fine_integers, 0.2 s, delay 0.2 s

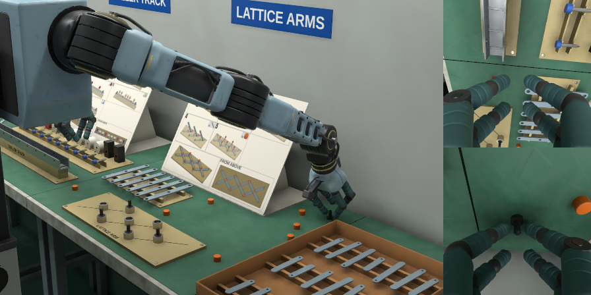R 665 -296 29, 42 6 -91, -12 99 1, 15, tips 18 -15 131, 19 16 131, -19 15 131, -19 -15 131. L 326 335 131, 1 -14 -99, 100 9 0, 14, tips 19 15 131, 19 -15 131, -19 -15 131, -19 15 131. Base. Camera -491 -1167 662, 63 70 -32, 74 -67 1
66501,-29597,2901,-1657,26986,478,1499,1846,-1541,13087,1857,1577,13059,-1857,1540,13101,-1857,-1524,13078,32616,33545,13082,20547,22388,-1442,1438,1856,1510,13107,1857,-1548,13086,-1857,-1548,13086,-1857,1504,13091,0,0,0

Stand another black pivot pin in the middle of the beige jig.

66481,-29619,2846,-1638,26984,449,679,1846,-1141,13087,1857,1177,13059,-1857,1040,13101,-1857,-1124,13078,32585,33544,13090,20542,22385,-1450,1492,1856,1551,13070,1857,-1584,13098,-1857,-1584,13097,-1857,1592,13094,-12,2,0
